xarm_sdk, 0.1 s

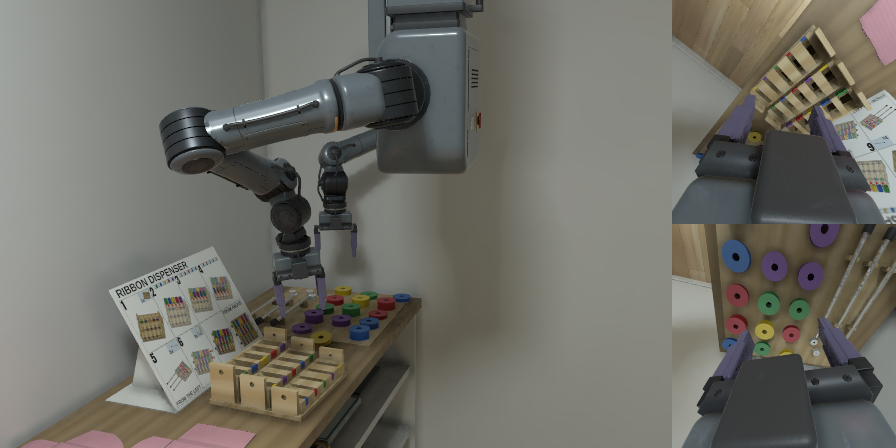R 348 -422 202, 0 0 -100, 94 34 0, 94. L 260 110 218, -5 -9 -99, 87 48 -9, 78. Base. Camera -230 1409 677, 29 -94 -20, -96 -29 -3
right.set_servo_cartesian([347.6, -421.8, 202.2, 179.9, -0.1, 109.7])
right.set_gripper_position(850)
left.set_servo_cartesian([259.8, 109.7, 217.5, -175.1, 3.0, 119.0])
left.set_gripper_position(705)
base.move(0.0, 0.0, 0.0)

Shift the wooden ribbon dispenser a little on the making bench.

right.set_servo_cartesian([347.6, -421.6, 202.2, 179.9, -0.1, 109.7])
left.set_servo_cartesian([266.0, 112.3, 213.5, -174.7, 2.7, 128.6])
base.move(0.0, 0.1, 0.0)
